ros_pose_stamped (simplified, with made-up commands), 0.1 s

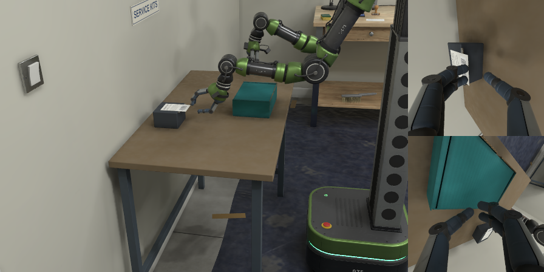R 546 -74 954, 3 61 -79, -44 72 54, 7, tips 0 -12 146, 12 11 146, -12 12 146. L 734 231 884, 80 -5 -59, -59 10 -80, 27, tips 0 23 146, 12 -22 147, -12 -22 147. Base. Camera 270 1984 1596, 22 -88 -43, -97 -22 -4
right_pose: {position: {x: 0.5459, y: -0.0742, z: 0.9537}, orientation: {x: -0.210, y: 0.923, z: 0.312, w: 0.085}}
right_gripper: {position: 0.0068}
right_thumb: {thumb_x: 0.0000, thumb_y: -0.0124, thumb_z: 0.1456}
right_index: {index_x: 0.0115, index_y: 0.0113, index_z: 0.1464}
right_middle: {middle_x: -0.0115, middle_y: 0.0115, middle_z: 0.1463}
left_pose: {position: {x: 0.7342, y: 0.2310, z: 0.8837}, orientation: {x: -0.588, y: 0.671, z: -0.319, w: 0.319}}
left_gripper: {position: 0.0275}
left_thumb: {thumb_x: 0.0000, thumb_y: 0.0228, thumb_z: 0.1456}
left_index: {index_x: 0.0115, index_y: -0.0218, index_z: 0.1468}
left_middle: {middle_x: -0.0115, middle_y: -0.0218, middle_z: 0.1468}
base: {forward: 0.0000, left: 0.0000, turn_left: 0.000}

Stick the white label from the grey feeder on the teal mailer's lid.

right_pose: {position: {x: 0.5458, y: -0.0744, z: 0.9536}, orientation: {x: -0.211, y: 0.922, z: 0.312, w: 0.085}}
right_gripper: {position: 0.0074}
right_thumb: {thumb_x: 0.0000, thumb_y: -0.0127, thumb_z: 0.1457}
right_index: {index_x: 0.0115, index_y: 0.0117, index_z: 0.1465}
right_middle: {middle_x: -0.0115, middle_y: 0.0119, middle_z: 0.1464}
left_pose: {position: {x: 0.7392, y: 0.2420, z: 0.8805}, orientation: {x: -0.622, y: 0.632, z: -0.329, w: 0.325}}
left_gripper: {position: 0.0278}
left_thumb: {thumb_x: 0.0000, thumb_y: 0.0229, thumb_z: 0.1456}
left_index: {index_x: 0.0115, index_y: -0.0220, index_z: 0.1467}
left_middle: {middle_x: -0.0115, middle_y: -0.0223, middle_z: 0.1467}
